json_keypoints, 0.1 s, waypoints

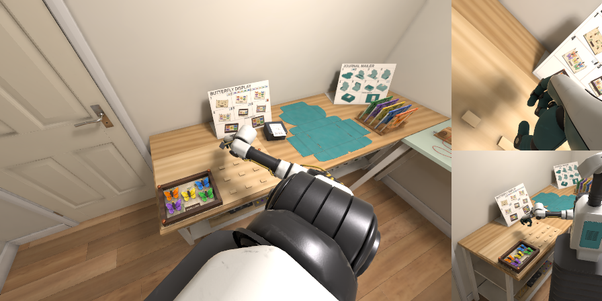R 417 -476 99, -1 -1 -100, 96 -29 0, 14, tips 17 26 107, 17 68 108, 6 44 74, -10 40 66, -21 39 59. Base. Head -46 49. Camera 45 -62 739, 46 -47 -75, -72 -70 0
{"arm": {"points": [417.7, -474.9, 218.6, 400.6, -470.9, 98.6, 433.5, -481.0, 98.5], "thumb": [17.0, 26.2, 106.7], "index": [17.4, 67.6, 107.8], "middle": [5.8, 43.7, 74.3], "ring": [-9.6, 39.9, 65.7], "little": [-21.3, 39.1, 59.2]}, "base": [0.0, 0.0, 0.000], "head": [-0.800, 0.849]}

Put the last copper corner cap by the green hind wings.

{"arm": {"points": [412.9, -505.7, 223.7, 396.4, -501.6, 103.7, 427.8, -514.6, 103.8], "thumb": [17.3, 26.1, 106.6], "index": [17.9, 66.8, 107.8], "middle": [5.7, 43.9, 73.7], "ring": [-9.7, 40.9, 64.6], "little": [-21.0, 38.9, 58.9]}, "base": [-0.1, -0.5, 0.000], "head": [-0.791, 0.849]}
